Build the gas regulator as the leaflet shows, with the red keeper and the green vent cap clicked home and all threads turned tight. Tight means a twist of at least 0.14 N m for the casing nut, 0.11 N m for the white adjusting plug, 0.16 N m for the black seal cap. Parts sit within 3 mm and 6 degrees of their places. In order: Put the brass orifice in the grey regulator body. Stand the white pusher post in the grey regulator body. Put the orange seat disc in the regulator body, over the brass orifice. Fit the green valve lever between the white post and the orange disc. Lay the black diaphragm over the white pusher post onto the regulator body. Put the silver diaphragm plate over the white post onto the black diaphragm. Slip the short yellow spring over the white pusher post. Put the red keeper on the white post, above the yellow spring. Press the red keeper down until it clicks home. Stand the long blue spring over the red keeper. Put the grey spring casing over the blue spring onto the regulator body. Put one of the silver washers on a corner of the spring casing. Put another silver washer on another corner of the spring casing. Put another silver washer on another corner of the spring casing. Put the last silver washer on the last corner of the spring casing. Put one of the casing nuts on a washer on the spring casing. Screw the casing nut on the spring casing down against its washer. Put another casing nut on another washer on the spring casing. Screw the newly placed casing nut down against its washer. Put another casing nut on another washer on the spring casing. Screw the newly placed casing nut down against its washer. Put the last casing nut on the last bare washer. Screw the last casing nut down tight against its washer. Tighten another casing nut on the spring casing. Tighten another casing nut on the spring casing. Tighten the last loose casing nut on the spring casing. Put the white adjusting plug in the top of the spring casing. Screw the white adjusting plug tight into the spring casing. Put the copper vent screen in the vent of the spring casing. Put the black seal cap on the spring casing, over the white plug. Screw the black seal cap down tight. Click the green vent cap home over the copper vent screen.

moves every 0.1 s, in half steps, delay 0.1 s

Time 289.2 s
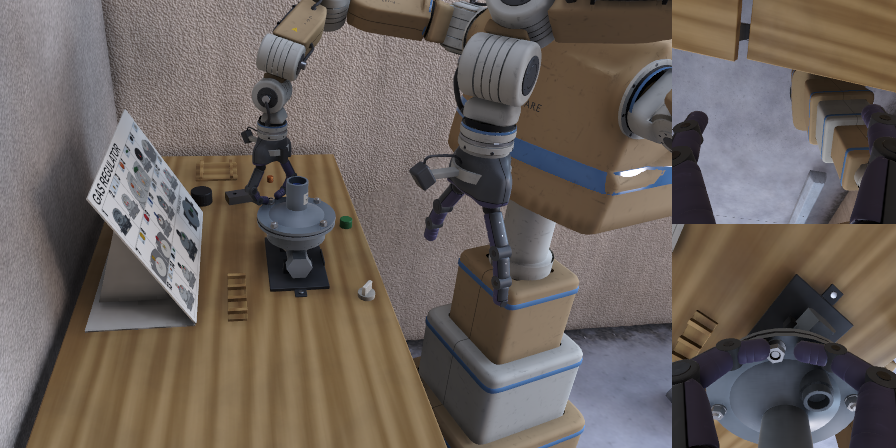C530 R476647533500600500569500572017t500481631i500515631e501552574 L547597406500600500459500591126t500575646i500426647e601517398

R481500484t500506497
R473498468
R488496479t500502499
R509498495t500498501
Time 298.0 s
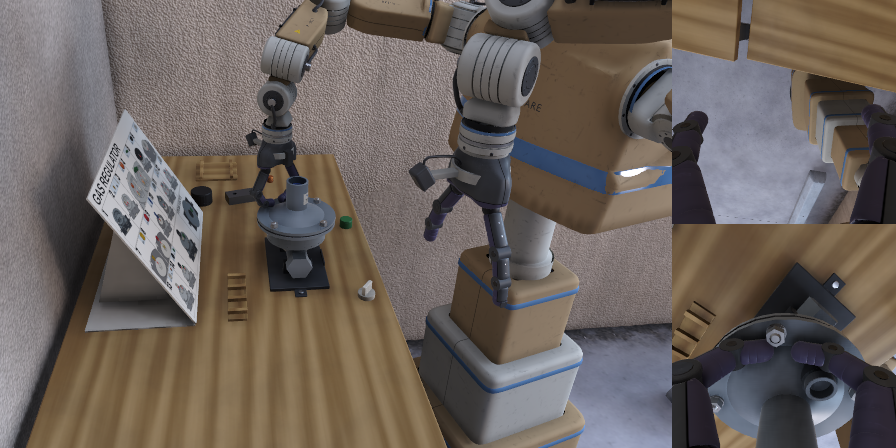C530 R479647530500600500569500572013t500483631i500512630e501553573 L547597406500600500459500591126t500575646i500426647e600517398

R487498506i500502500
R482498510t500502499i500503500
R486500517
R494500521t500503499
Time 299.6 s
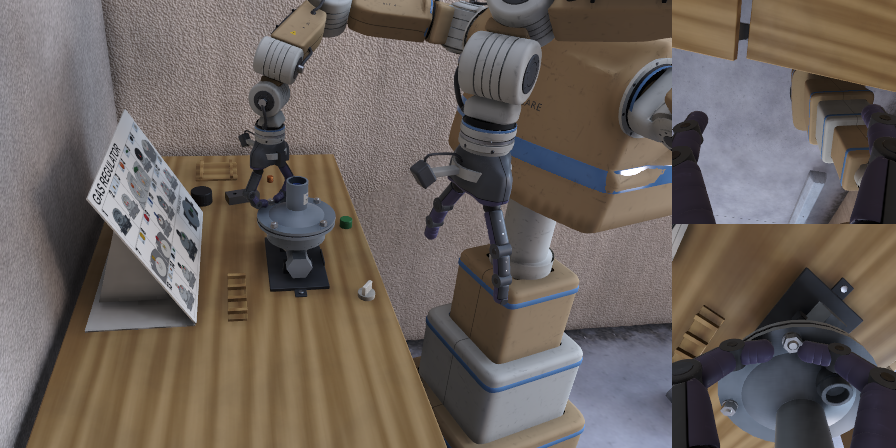C530 R475647528500600500569499572017t500484630i500518631e501554569 L547597406500600500459500591126t500575646i500426647e600517398

R518498511i500494499
R535500536
R525498529
R501496510
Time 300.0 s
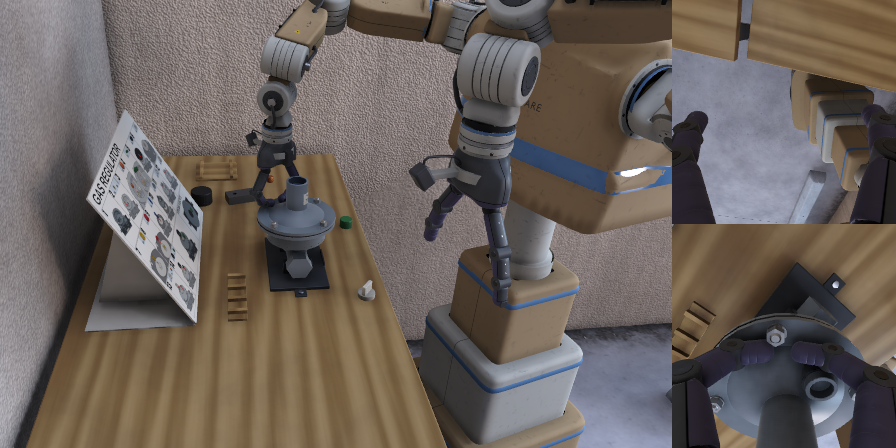C530 R479647529500600500569500572012t500484630i500513630e501553573 L547597406500600500459500591126t500575646i500426647e600517398

R488498505i500502500
R484498509
R485498516
R491498521t500502500i500502501
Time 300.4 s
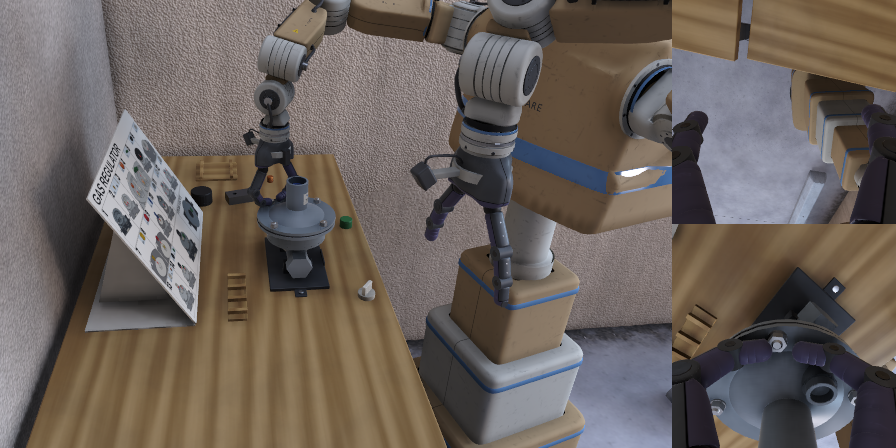C530 R477647531500600500569500572015t500483630i500514630e501553573 L547597406500600500459500591126t500575646i500426647e601517398

R501498523
R504498520t500503499i500501500
R488500495t500505498
R470502471
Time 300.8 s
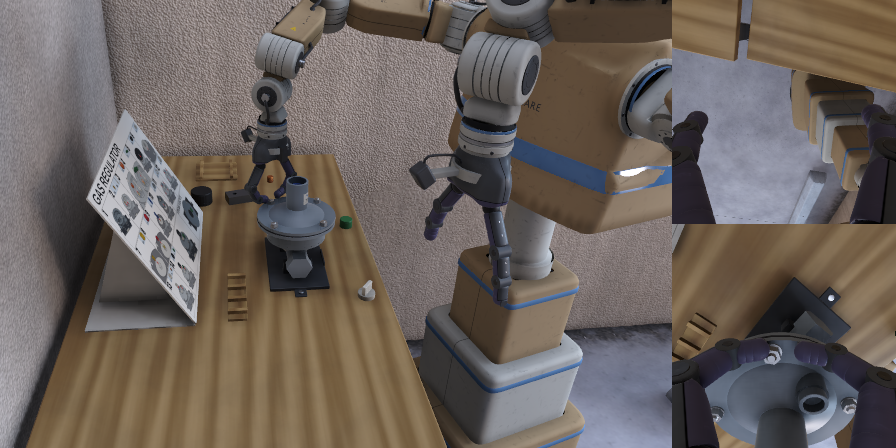C530 R476647533500600500569500572018t500481631i500516631e501553576 L547597406500600500459500591126t500575646i500426647e601517398

R480498473
R504496492t500499500
R517496496i500497499
R520496493i500496499e502494493
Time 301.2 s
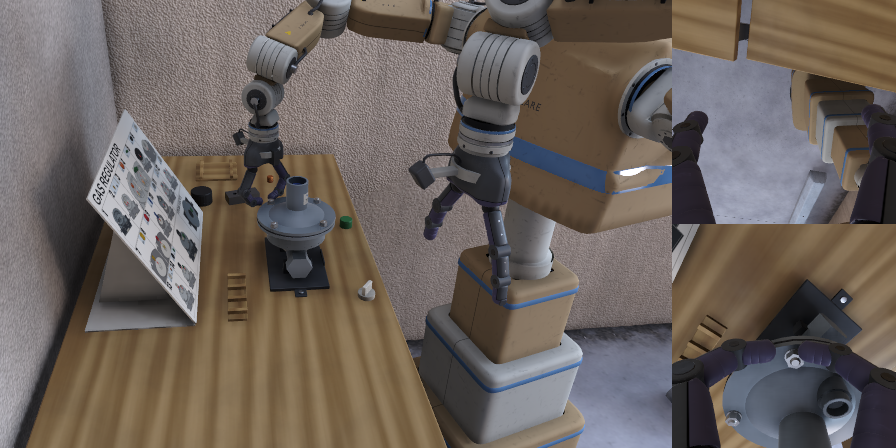C530 R473648530501600501569499572017t500485630i500519631e501554570 L547597406500600500459500591126t500575646i500426647e600517398

R517496486i500495499
R513496481i500495499
R504498481
R500498487i500494498
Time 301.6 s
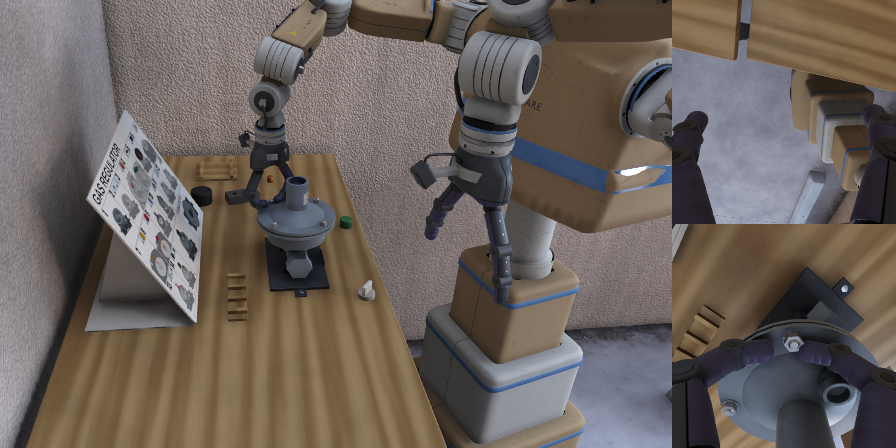C530 R476647527500600500569499572018t500484630i500519632e501553569 L547597406500600500459500591126t500575646i500426647e600517398

R518498511i500492497
R536498533i500491497
R523498527i500496498
R502496509i500501500
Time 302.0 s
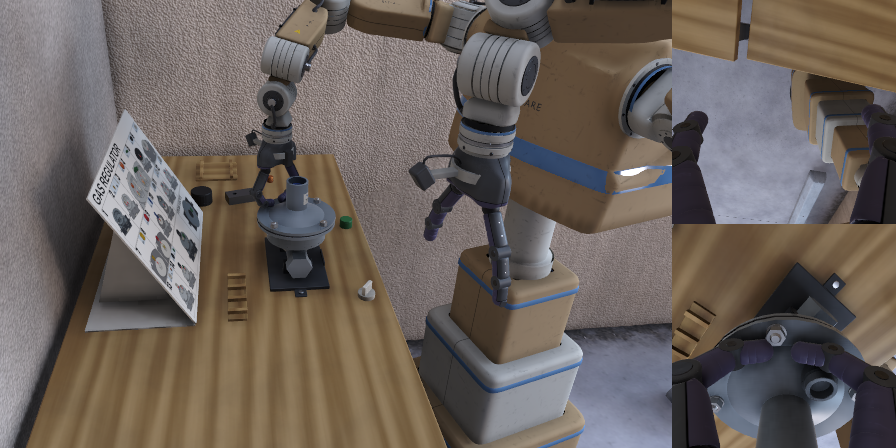C530 R479647530500600500569500572013t500482631i500512630e501553573 L547597406500600500459500591126t500575646i500426647e600517398

R490498506i500503501
R484498509
R485498504t500503499i500502501
R490498498
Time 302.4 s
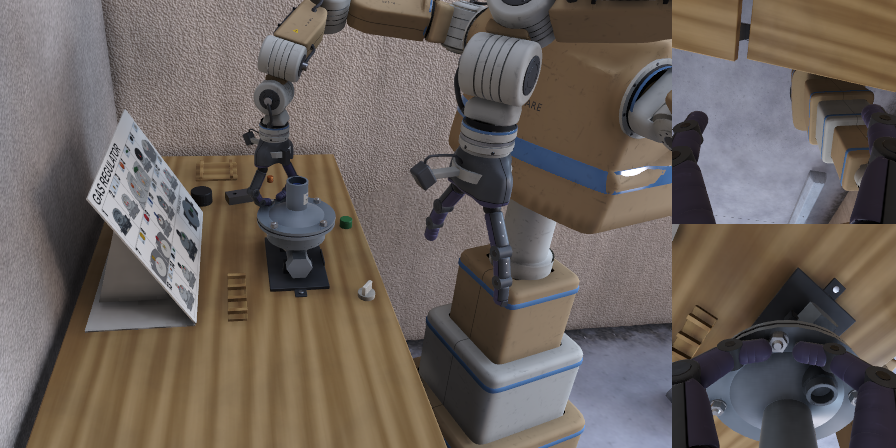C530 R477647530500600500569500572015t500483630i500514630e501553573 L547597406500600500459500591126t500575646i500426647e601517398

Rt500502499
R500498500
Rt500499500
hold
R501498502500496500500i500501500
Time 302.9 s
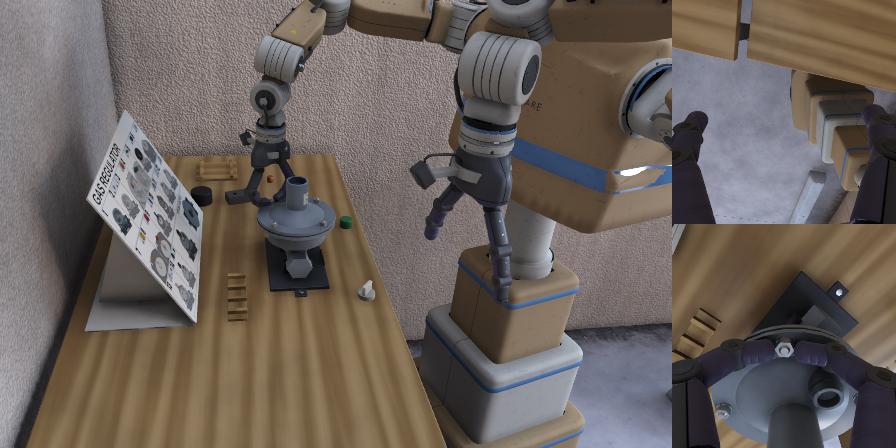C530 R476647530500600500569500572014t500485630i500515630e501553571 L547597406500600500459500591126t500575646i500426647e601517398

R501496502500474500500
R503496500500450500500
R504496502500438500500
R504496502500442500500
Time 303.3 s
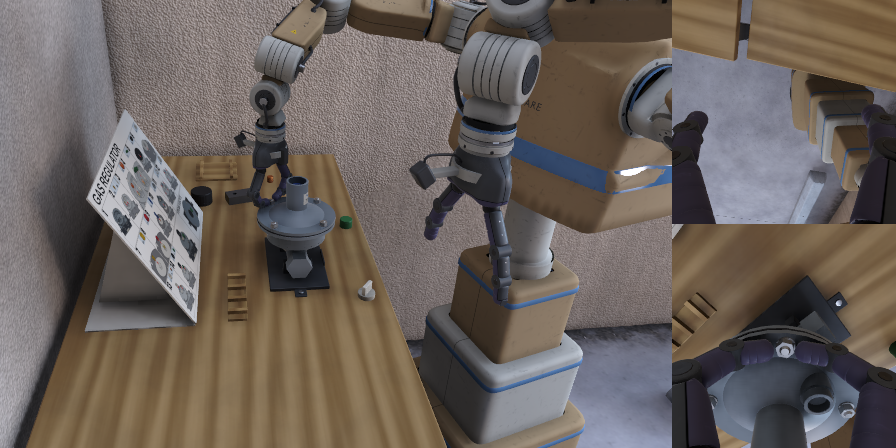C530 R476647530501600500549499587015t500484630i500516631e501552571 L547597406500600500459500591126t500575646i500426647e601517398

R501496502500464500500
R501496502
hold
hold
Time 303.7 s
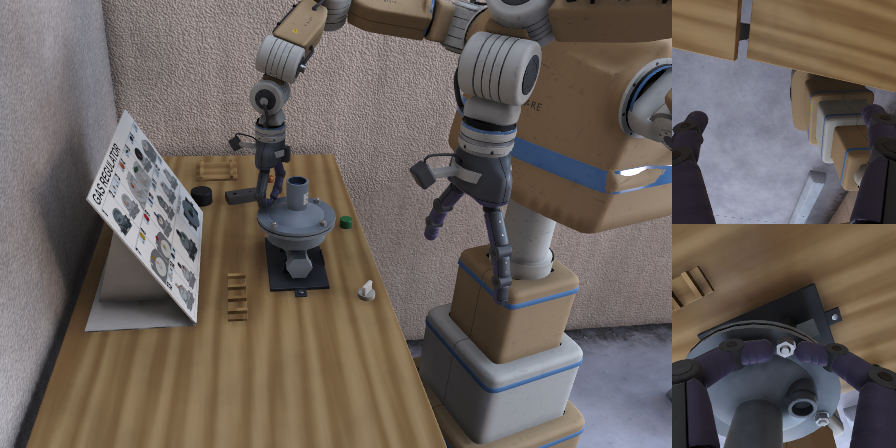C530 R476647530500600501529499596015t500484630i500516631e501551570 L547597406500600500459500591126t500575646i500426647e601517398

Rt500505500i500495500
hold
Ri500495500
Rt500502498i500494497
Rt500512492i500480486
Rt500520485i500470474
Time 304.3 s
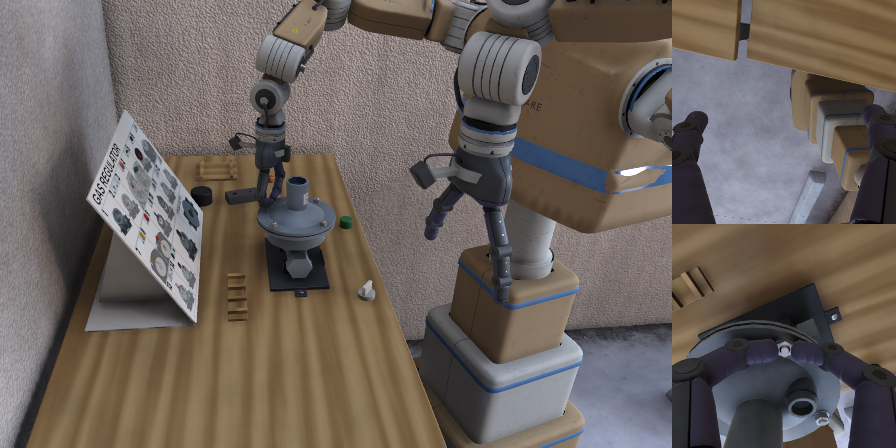C530 R476647530500600500529499596007t500488629i500512630e501551570 L547597406500600500459500591126t500575646i500426647e601517398

Rt500518486i500471476
Rt500520485i500469475
R501498502500502500500i500469474
R501498502500520500500i500468473
R503498500500538500500t500521484i500468472
R503498500500548500500
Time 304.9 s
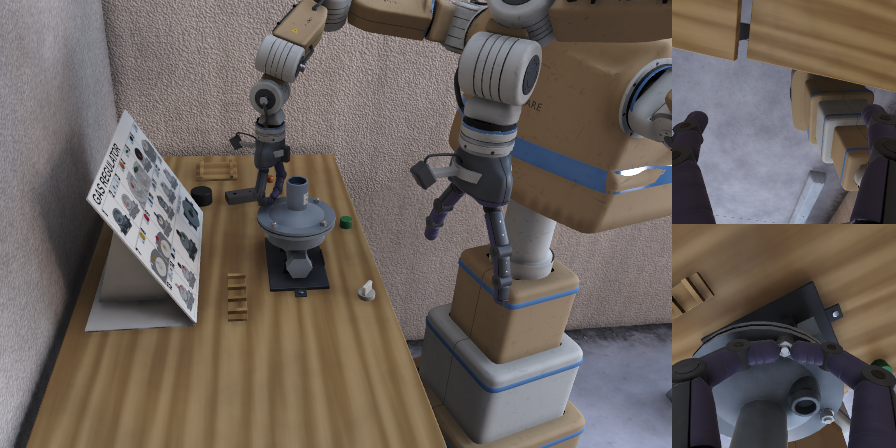C530 R476647530501600500539499592007t500489630i500512631e501551571 L547597406500600500459500591126t500575646i500426647e601517398

R504500502500548500500t500521482i500467470
R504498502501548502500
R504498502501546502500t500522482i500466469
R503498500500548500500
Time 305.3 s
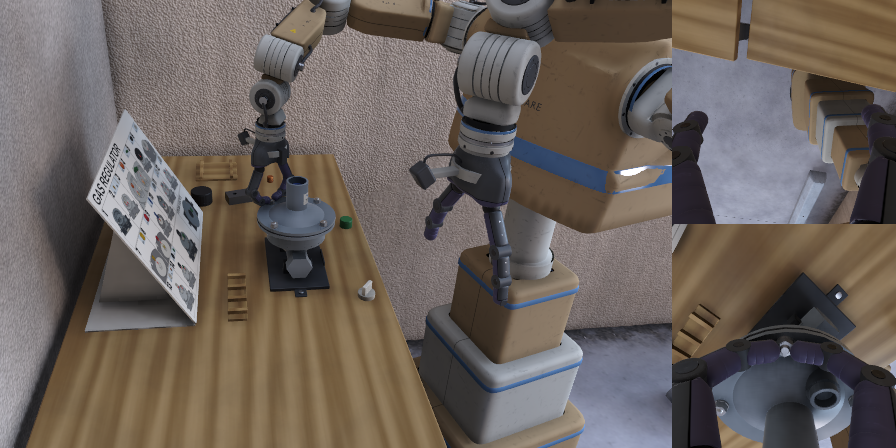C530 R475647530500600501569499573007t500489630i500513631e501553571 L547597406500600500459500591126t500575646i500426647e600517398

R503498500500544500500t500522481i500465468
R504500502500528500500
hold
hold
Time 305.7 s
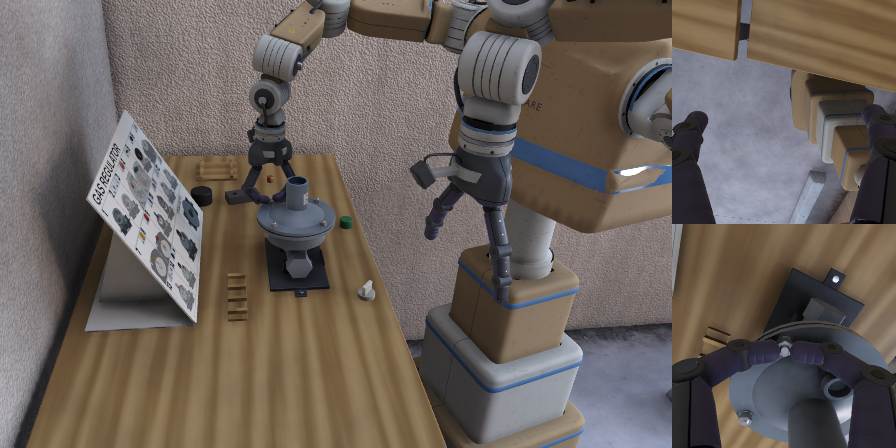C530 R475647530500600501585499553007t500489630i500512631e501554572 L547597406500600500459500591126t500575646i500426647e601517398

R503500500500496500500t500518486i500471477
R503500500500488500500t500507496i500488494
R503500500500458500500t500499500i500501500
R503500500500426500500t500496500i500503500
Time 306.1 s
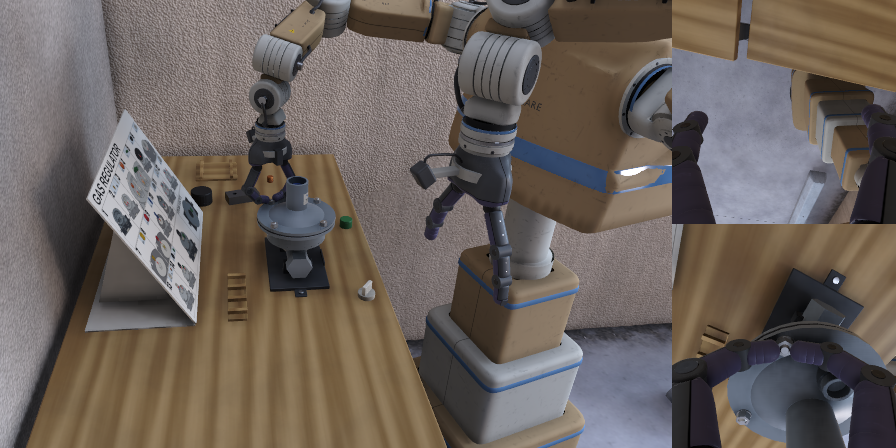C530 R475647530501600501581499559007t500489630i500512631e501554572 L547597406500600500459500591126t500575646i500426647e601517398

R503500500500410500500t500495500i500504500e502482490
R504500502500408500500
R504498502500408500500i500502500
R501496502500416500500i500501500e500500494
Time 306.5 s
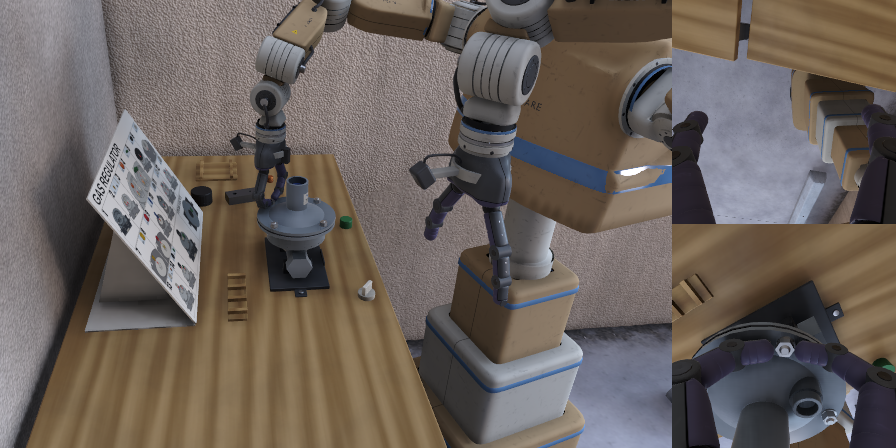C530 R476647530500600501529499596016t500484630i500516631e501551570 L547597406500600500459500591126t500575646i500426647e600517398

R501496502499446498500
hold
Ri500499499
hold
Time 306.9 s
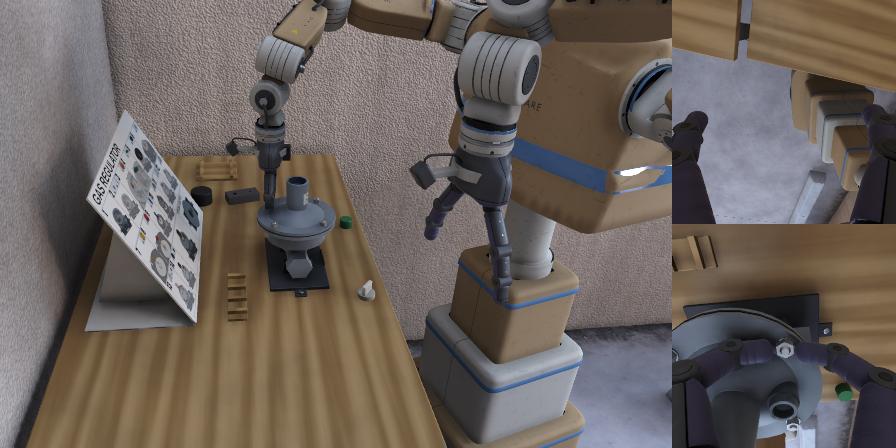C530 R476647530501600501497500600017t500483630i500517631e501551570 L547597406500600500459500591126t500575646i500426647e601517398

Rt500505501i500495500
Rt500505500
Ri500495500
Rt500499499i500499499
Rt500508494i500485490
Rt500517487i500473479
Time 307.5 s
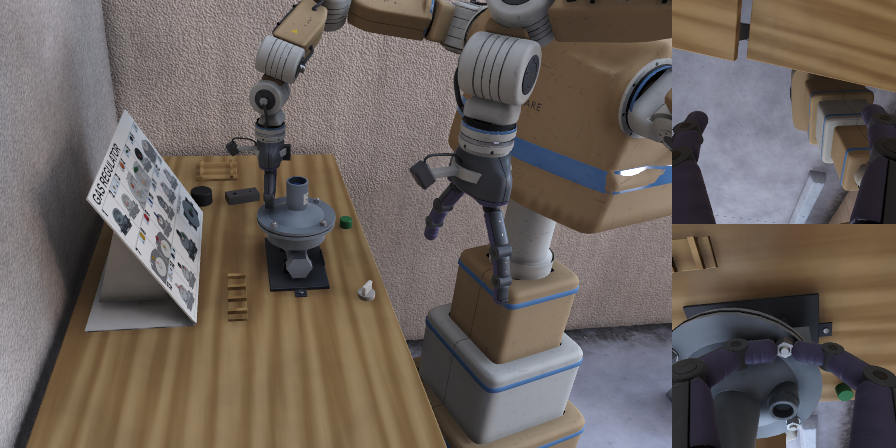C530 R476647530501600500497500600010t500487630i500513631e501551570 L547597406500600500459500591126t500575646i500426647e601517398

Rt500522483i500467470
hold
R503498500501502502500t500523483i500466470
R504498502501518502500i500466469
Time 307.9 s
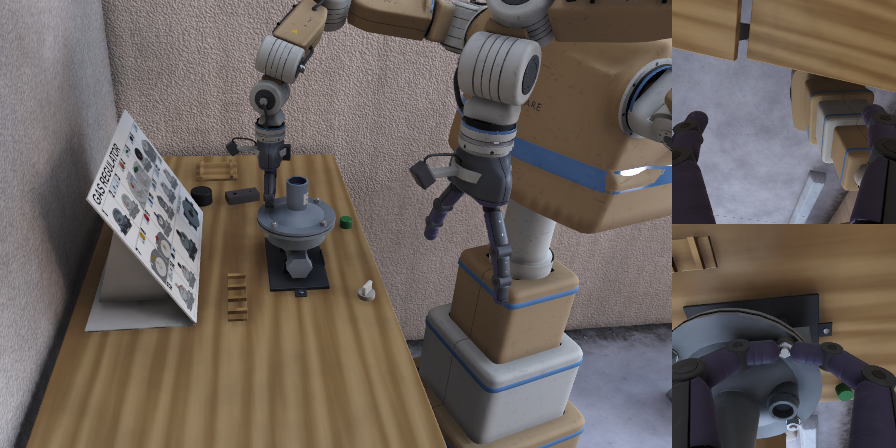C530 R476647530501600501497499600007t500488629i500512630e501551570 L547597406500600500459500591126t500575646i500426647e601517398

R504498502500536500500
R504498502500546500500
R504498502500548500500
R504498502500548500500
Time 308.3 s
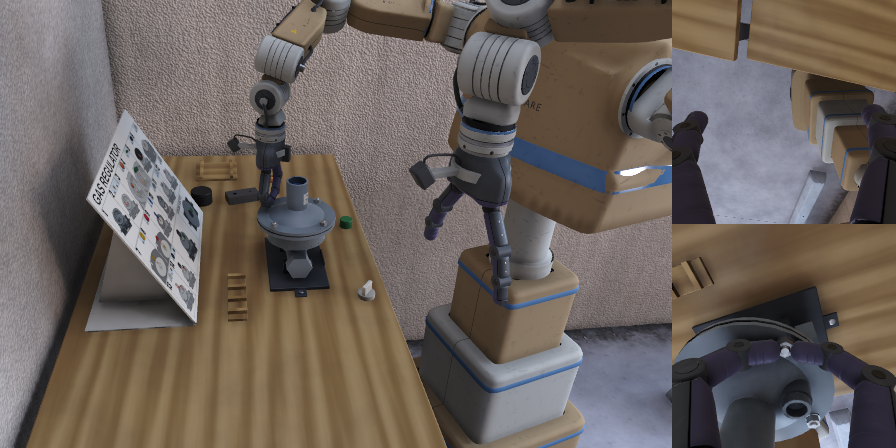C530 R476647530500600501519499598007t500489629i500513631e501552571 L547597406500600500459500591126t500575646i500426647e601517398

R504498502500546500500
R504498502500546500500
R504498502500546500500
R504498502501546502500
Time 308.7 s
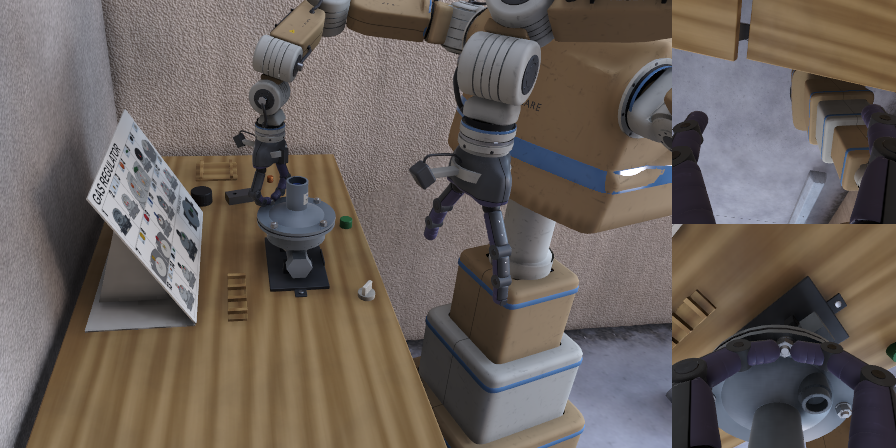C530 R475647530501600500555499583007t500489630i500513631e501554572 L547597406500600500459500591126t500575646i500426647e601517398

R504498502501548502500
R504498502500548500500
R504500502500544500500
R504500502500526500500
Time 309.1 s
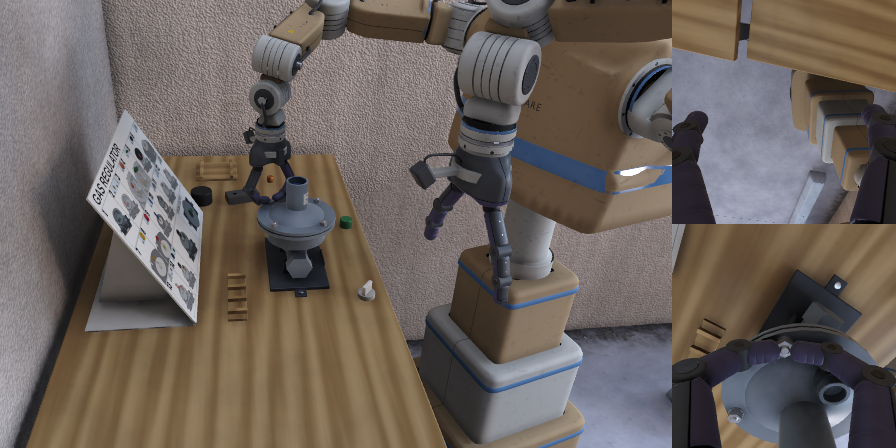C530 R475647530500600501580499560007t500489630i500513631e501556572 L547597406500600500459500591126t500575646i500426647e601517398

R504498502500510500500
hold
hold
Rt500512492i500479486
Rt500500501i500499500
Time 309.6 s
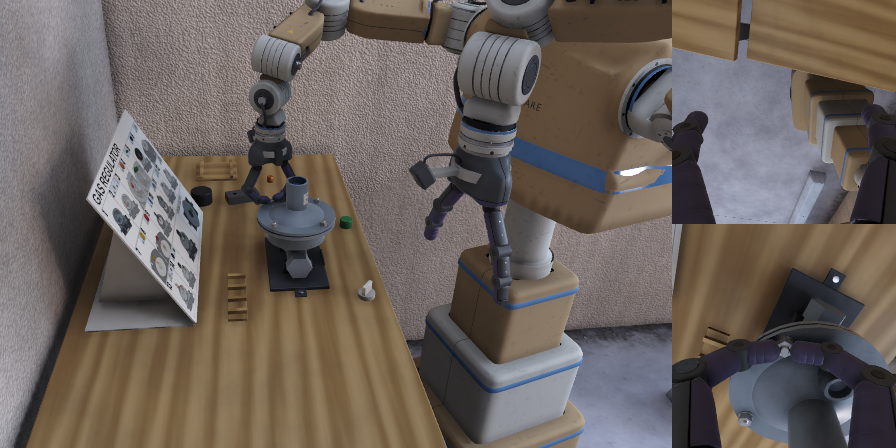C530 R475647530500600501585499553007t500489630i500512631e501556572 L547597406500600500459500591126t500575646i500426647e601517398

Rt500498500i500502500
R503500500t500496500i500504500
R503500500t500496500i500505500
Rt500497500
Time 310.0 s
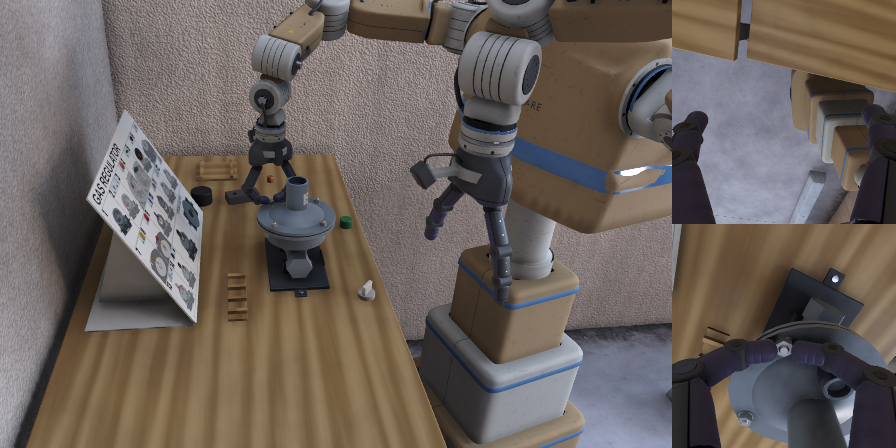C530 R476647530501600501585499553011t500486630i500514631e501556572 L547597406500600500459500591126t500575646i500426647e601517398

Rt500498500i500501500
hold
R503492500
R501480502
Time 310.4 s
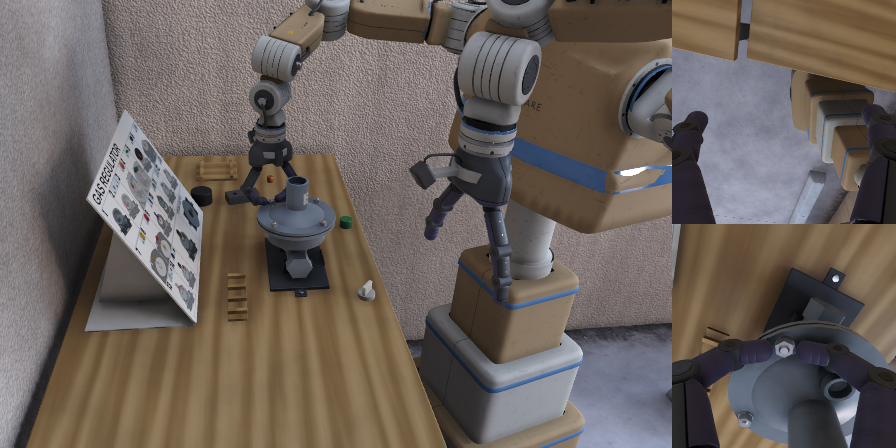C530 R476647530501600501585499553017t500483630i500517631e501556572 L547597406500600500459500591126t500575646i500426647e601517398

R501472502e502480496
R503472500e504476489
R503478500
hold
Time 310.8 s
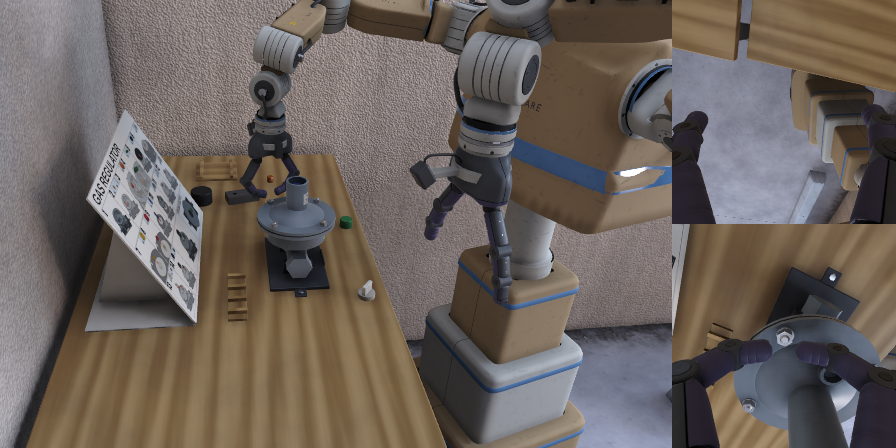C530 R475642530500600501585499553017t500483630i500517631e501553572 L547597406500600500459500591126t500575646i500426647e601518398

hold
hold
R501478502t500501500e504480489
R504454499500498500500e507462489
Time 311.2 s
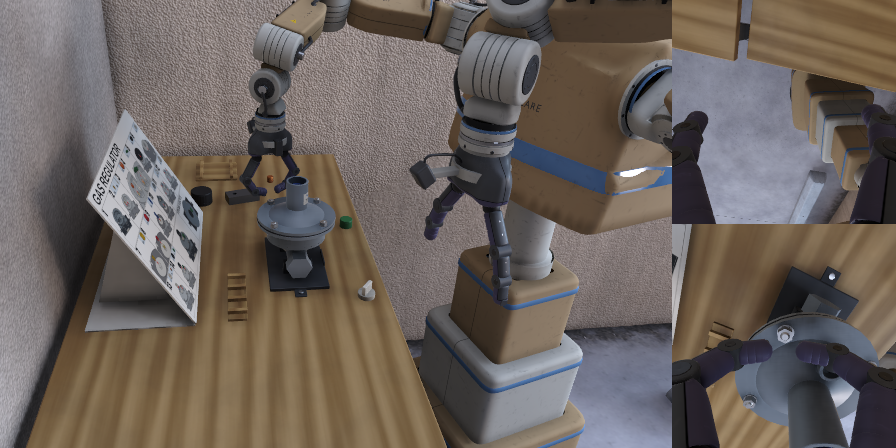C530 R475642530501600501585499553017t500483630i500517631e501552572 L547597406500600500459500591126t500575646i500426647e601518398

R516426491500490500500e511448488
R533414480500480500500e517438486
R560436460500456500500e519444476
R587472442502436499500
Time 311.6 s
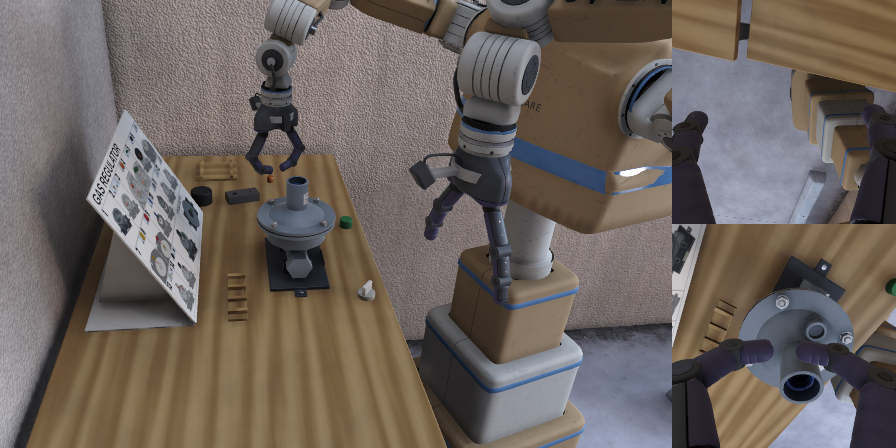C530 R480626526500600501578500562016t500484630i500517631e504540572 L547597406500600500459500591126t500575646i500426647e601518398

R601502433502426499500
R595524436499428498500
R572554452499444498500
R546574471499464498500
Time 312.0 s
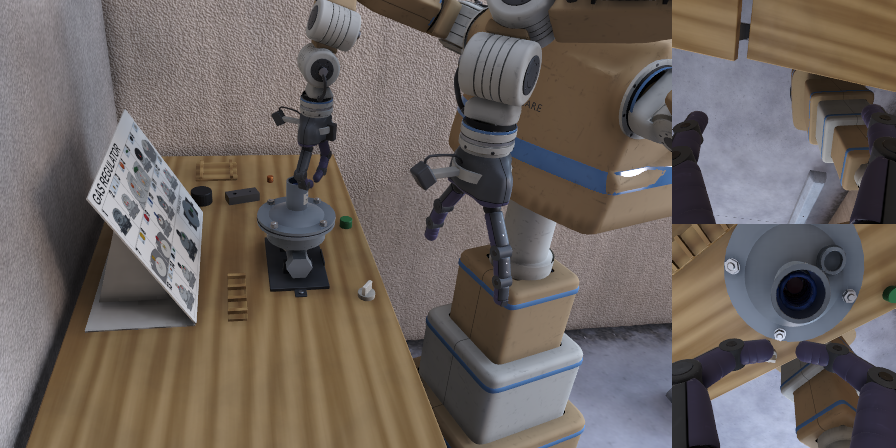C530 R500629512500600501536499593016t500484630i500517631e506536563 L547597406500600500459500591126t500575646i500426647e600518398

R522570489499484498500
R509558498
R503544503
R501532504
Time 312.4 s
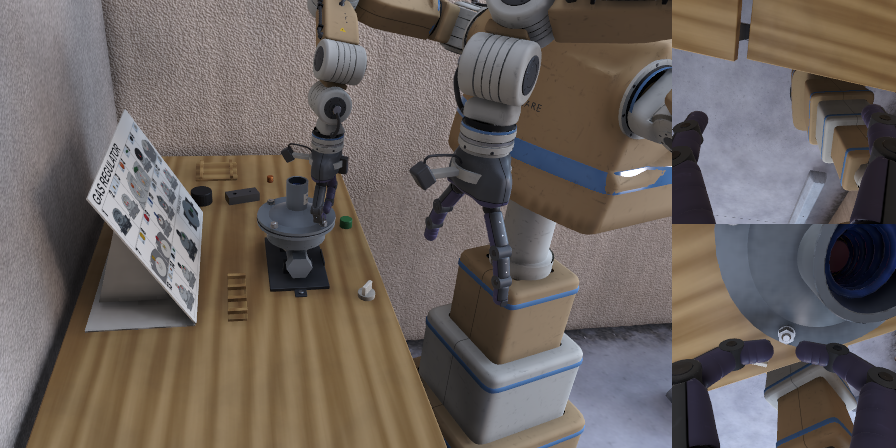C530 R504644510500600501525499597016t500484630i500517631e505545556 L547597406500600500459500591126t500575646i500426647e600518398

R501518504
hold
R501498502
hold
Rt500505500i500494500
hold
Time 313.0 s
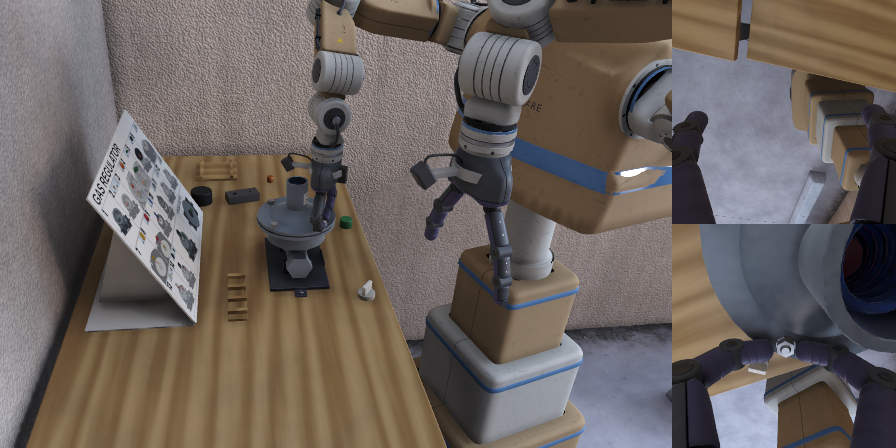C530 R504647510500600501526499597016t500484630i500517631e504549556 L547597406500600500459500591126t500575646i500426647e601518398

Ri500494500
Rt500499499i500498498
Rt500508494i500484489
Rt500517487i500472477
Rt500522482i500465467
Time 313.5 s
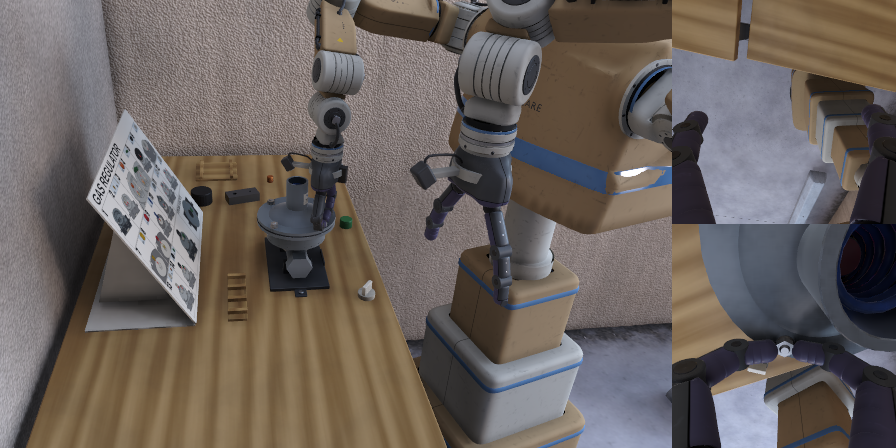C530 R504647510500600501526499597009t500488629i500514631e504549556 L547597406500600500459500591126t500575646i500426647e600518398

Rt500521483i500466469
R501496502500502500500t500522483i500465469
R501496502500520500500
R501498502500540500500t500522482i500465468
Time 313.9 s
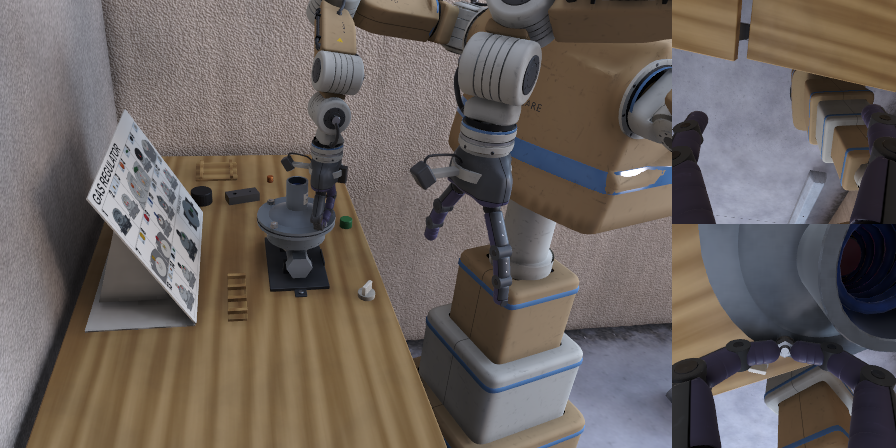C530 R504647510500600501528499596007t500489629i500512631e504549556 L547597406500600500459500591126t500575646i500426647e600518398

R501498502500548500500i500465467
R501498502500550500500
R501498502498550501500
R501498502498548501500
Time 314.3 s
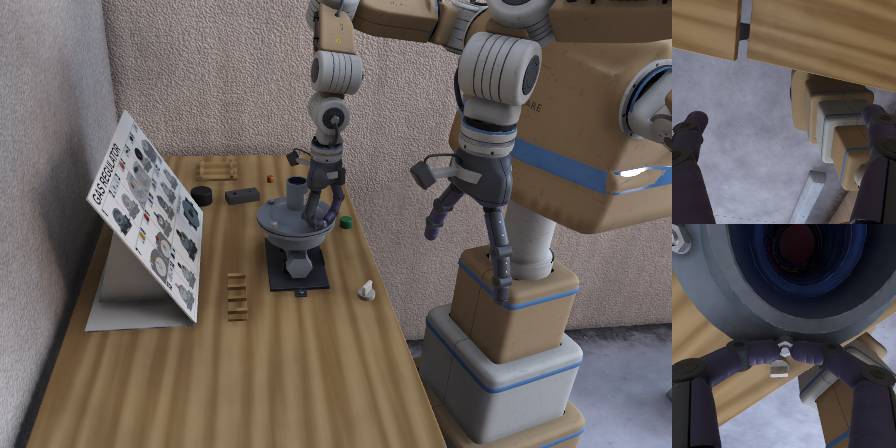C530 R504647510501600501559499581007t500489629i500513631e504551556 L547597406500600500459500591126t500575646i500426647e601518398

R503498500500550500500
R503498500500548500500
R503498500500536500500
R503498500500524500500
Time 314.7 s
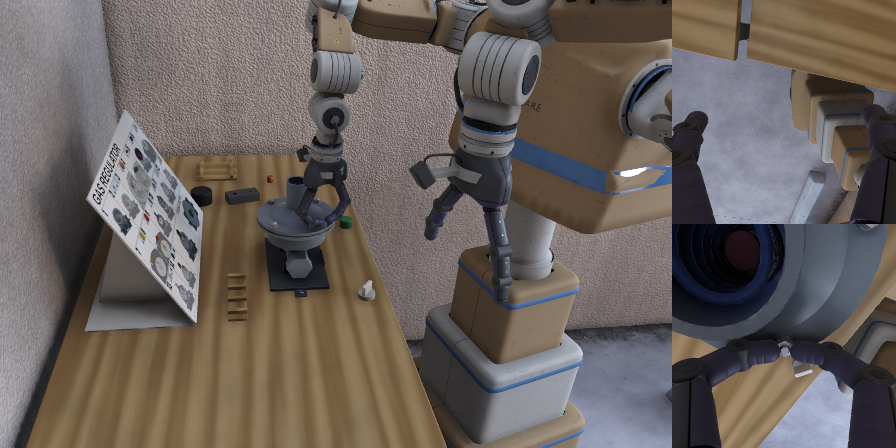C530 R504647510500600500583500556007t500489630i500512631e503553557 L547597406500600500459500591126t500575646i500426647e600518398

R503498500500518500500
R503498500500518500500
R501498502500500500500
hold
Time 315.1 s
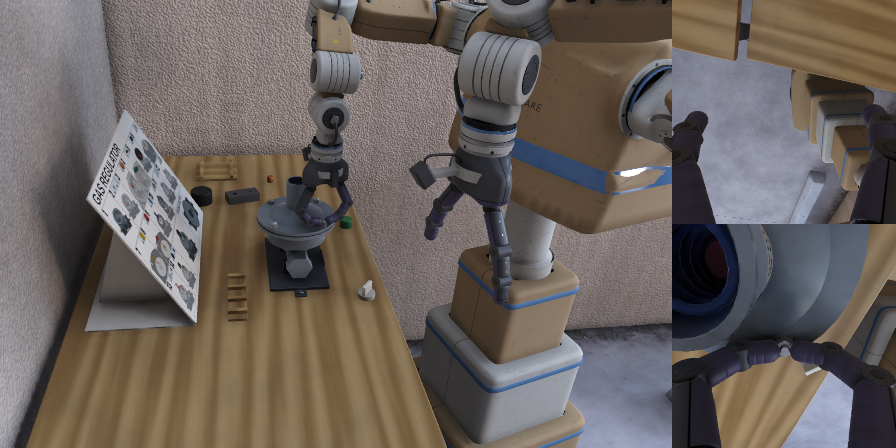C530 R504647510500600501589499545007t500489630i500513631e503554558 L547597406500600500459500591126t500575646i500426647e601518398

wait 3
Rt500521483i500466469
Rt500511493i500480488
Rt500499500i500499500
Rt500498500i500502500
R501498502t500495500i500504500
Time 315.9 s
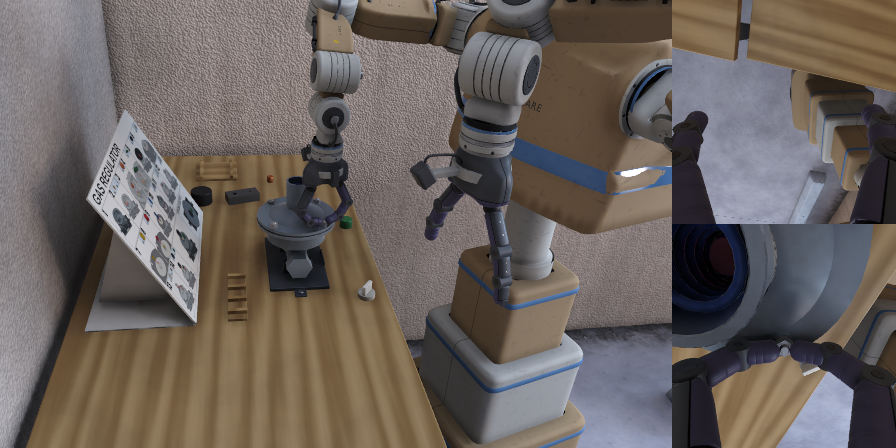C530 R504647510500600501587499549008t500488630i500513632e503553558 L547597406500600500459500591126t500575646i500426647e600518398

Rt500494500i500505499
Rt500496500
Rt500499500i500501499
hold
